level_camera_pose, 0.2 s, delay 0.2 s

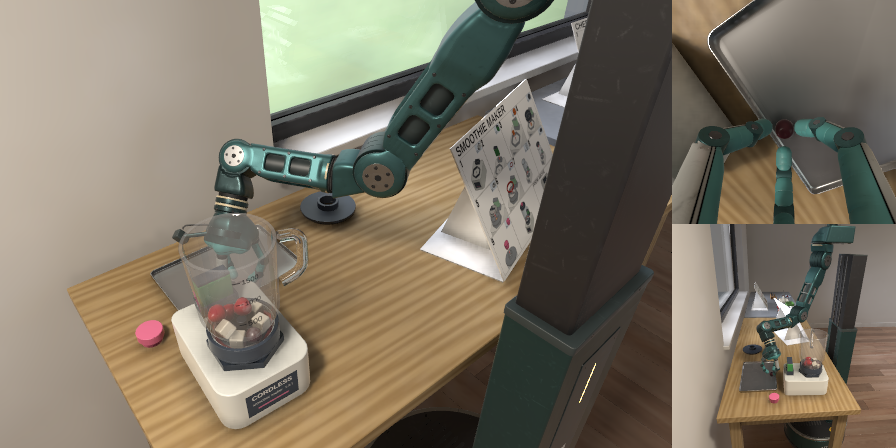R -204 702 779, 0 100 0, 34 0 94, 30, tips 0 -24 152, 20 11 153, -20 12 153. Base. Camera 742, -1 59 81, 100 2 0
R449675445500600500534500594030t500500500i500500500m500500500 B500500500

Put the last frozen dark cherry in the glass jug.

R449678445500600500534500594016t500507498i491495496m509495496
